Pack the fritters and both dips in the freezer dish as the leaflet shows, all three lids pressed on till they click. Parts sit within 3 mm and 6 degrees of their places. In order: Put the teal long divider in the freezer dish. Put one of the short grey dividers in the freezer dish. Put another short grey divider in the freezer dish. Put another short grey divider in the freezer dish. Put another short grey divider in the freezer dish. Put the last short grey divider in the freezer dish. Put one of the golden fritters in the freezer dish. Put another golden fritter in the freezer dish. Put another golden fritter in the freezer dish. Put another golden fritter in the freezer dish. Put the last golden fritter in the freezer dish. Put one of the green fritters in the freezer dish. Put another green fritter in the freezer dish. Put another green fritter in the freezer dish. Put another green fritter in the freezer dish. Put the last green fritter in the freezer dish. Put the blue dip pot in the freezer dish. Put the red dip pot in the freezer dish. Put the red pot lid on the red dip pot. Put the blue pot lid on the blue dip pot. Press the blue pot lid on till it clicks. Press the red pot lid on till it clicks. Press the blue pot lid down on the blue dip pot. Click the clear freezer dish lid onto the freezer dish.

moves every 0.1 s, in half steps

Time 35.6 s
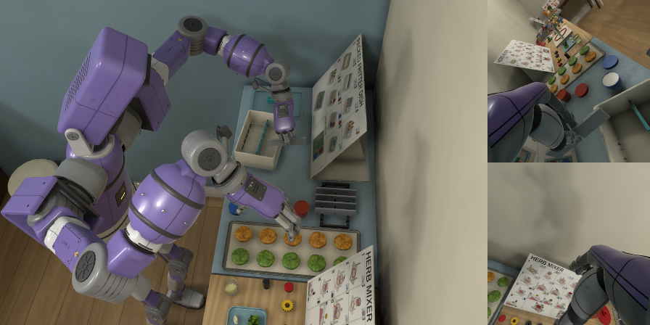C554 R494720376500600500593500464096t515488623i521606624m504606625r487607622e419709344 L508815505518598501503498600001t515462624i523446626m506446625r490458556e441749555

L455494590501494501500t500491498r500499500
L451498597501494501500
L446500607501494501500e452448509
L446506601503494500500e447480516
L454512583501496501500e453500517
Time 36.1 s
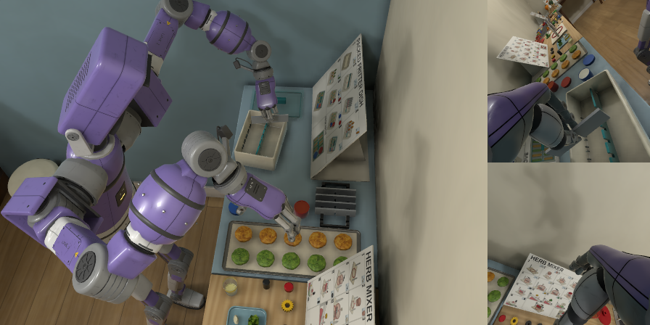C554 R494720376500600500593500464096t515488623i521606624m504606625r487607622e419709344 L496815530518598504498497600001t514462625i523446626m506446626r490457556e431726557

L471510548e471504510
L487506518
hold
hold
L500518500499500501500
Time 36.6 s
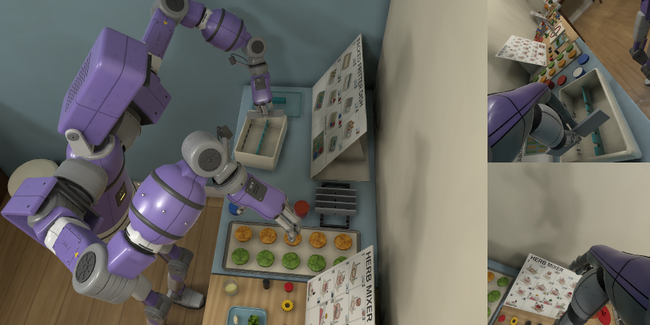C554 R494720376500600500593500464096t515488623i521606624m504606625r487607622e419709344 L493817534517598504497496600001t514462625i523446626m506446626r490457556e428726558

L500534500496502501500e507532505
L501536504496516501500
L502524509499530501500
L501520510501536501500
L502518509500536500500
